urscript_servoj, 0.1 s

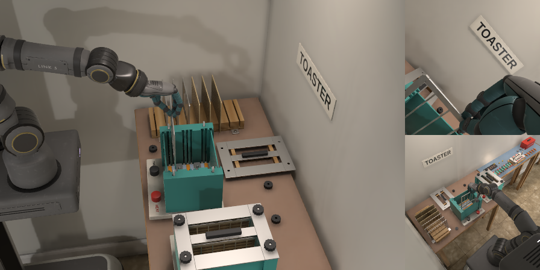R joints -18 -22 -32 118 1 32 -16, 451 -90 282, 24 -1 -97, 97 -2 24, 0, tips 13 36 103, 17 44 105, 3 45 105. Torso joints 530. Base. Camera 367 -1020 1009, 13 75 -65, 99 -17 0
servoj([-0.3145, -0.3905, -0.5500, 2.0576, 0.0145, 0.5515, -0.2787])
rq_move(255)
set_thumb([0.013, 0.036, 0.103])
set_index([0.017, 0.044, 0.105])
set_middle([0.003, 0.045, 0.105])
set_torso([0.530])
set_base([0.000, 0.000, 0.0000])

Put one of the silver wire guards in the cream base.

servoj([-0.3221, -0.3895, -0.5654, 2.0733, 0.0218, 0.5342, -0.2957])
rq_move(253)
set_thumb([0.020, 0.074, 0.075])
set_index([0.015, 0.015, 0.085])
set_middle([0.005, 0.028, 0.094])
